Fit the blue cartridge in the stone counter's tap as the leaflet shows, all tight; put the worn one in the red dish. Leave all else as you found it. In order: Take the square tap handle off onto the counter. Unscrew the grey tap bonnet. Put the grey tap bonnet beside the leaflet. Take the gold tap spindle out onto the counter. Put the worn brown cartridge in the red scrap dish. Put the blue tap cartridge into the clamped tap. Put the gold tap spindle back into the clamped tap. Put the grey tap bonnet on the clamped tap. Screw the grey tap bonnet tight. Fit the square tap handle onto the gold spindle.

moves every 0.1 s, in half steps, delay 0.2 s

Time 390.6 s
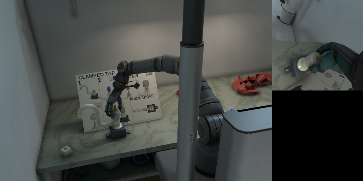C527 R463652491500600500430500429045t512509605i521567606m505567605e543591471

R506502501500658500500i500501500
R506502503500652502500
R506498503502636502500
R503494505501620504500
R500490502501608504500
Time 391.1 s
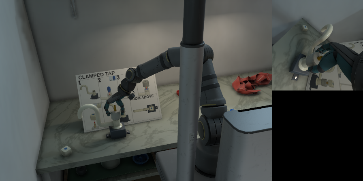C527 R463653491502600499402502518052t513507605i520572606m505571605e548572454

R500490502501604504500
R498490502502604502500
R500492502504608501500
R499492504504624501500
R499492504506638499500
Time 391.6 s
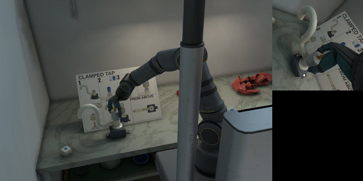C527 R463653491501600497443503582052t513507605i520572606m505571605e535566432

R499492504506652499500
R499494504506656499500
R500496502504658499500
R502498498502648498500t500503500i500499500m500497500
R501500496502608498500t500504500i500497500m500495500
